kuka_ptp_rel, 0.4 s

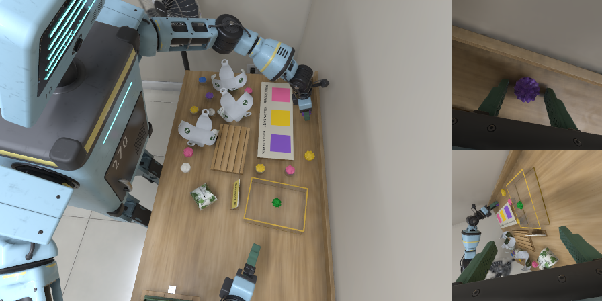R joints 61 64 -61 100 -60 52 -156, 469 -237 987, 18 80 -58, -11 -56 -82, 100. L joints 82 38 -96 49 -98 48 -154, 626 413 817, 31 4 -95, 16 -99 1, 58. Torso joints 499. Base. Camera 438 -304 1735, -11 46 -88, 98 18 -3

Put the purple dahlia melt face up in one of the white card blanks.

R: PTP_REL {A1 -0.01, A2 0.00, A3 0.02, A4 -0.04, A5 0.03, A6 0.02, A7 -0.05}
L: PTP_REL {A1 0.11, A2 -0.38, A3 0.06, A4 -0.55, A5 0.30, A6 0.61, A7 -0.34}
L: GRIP(36.0)
